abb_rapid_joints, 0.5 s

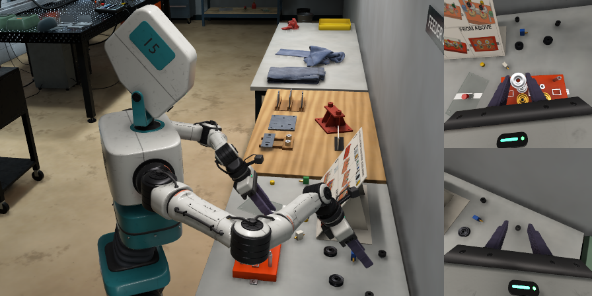R joints 86 65 -92 102 -121 64 57, 592 -379 157, 55 -12 -82, -21 -98 0, 54. L joints 70 13 -82 115 -140 91 71, 444 -58 143, 51 -22 -83, -40 -92 0, 43. Torso joints 404. Base. Camera -121 -1372 1059, 26 87 -43, 95 -31 -3
T_ROB_R: MoveAbsJ [86.3,64.9,-92.3,101.9,-121.2,63.6,57.4], vmax, fine, tool0;
T_ROB_R: g_MoveTo 54.1;
T_ROB_L: MoveAbsJ [69.6,13.5,-81.7,115.4,-139.5,91.4,71.4], vmax, fine, tool0;
T_ROB_L: g_MoveTo 43.3;
Set_torso [404.3];
Set_base [0.0,0.0,0.0];

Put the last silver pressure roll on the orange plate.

T_ROB_R: MoveAbsJ [86.3,64.9,-92.3,102.0,-121.2,63.5,57.4], vmax, fine, tool0;
T_ROB_L: MoveAbsJ [65.9,2.7,-88.4,111.6,-145.7,90.4,74.9], vmax, fine, tool0;
T_ROB_L: g_MoveTo 33.4;
